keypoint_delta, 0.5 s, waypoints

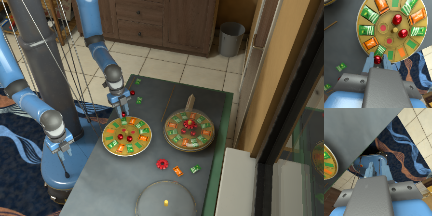R -394 1090 722, 0 100 0, -75 0 -66, 23. L -177 1114 967, 13 97 -19, -82 -1 -57, 25. Base. Camera 1211, 0 74 67, 100 0 0

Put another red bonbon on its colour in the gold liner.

R500500500 L514502444481498500486498469 B500500500
